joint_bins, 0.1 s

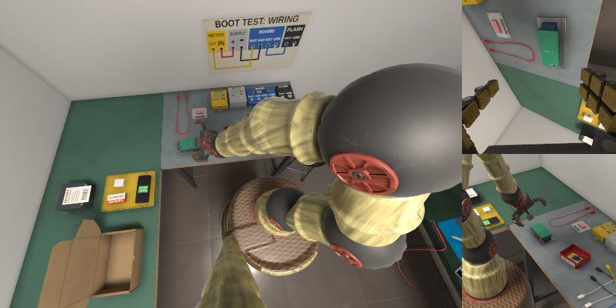R joints -32 -20 42 132 1 -14 -51, 412 242 187, 56 35 -75, -83 23 -51, 131. Torso joints 262. Camera 28 178 878, 37 -10 -92, -24 -97 0

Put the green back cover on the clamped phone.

128 128 128 128 129 128 127 255 128
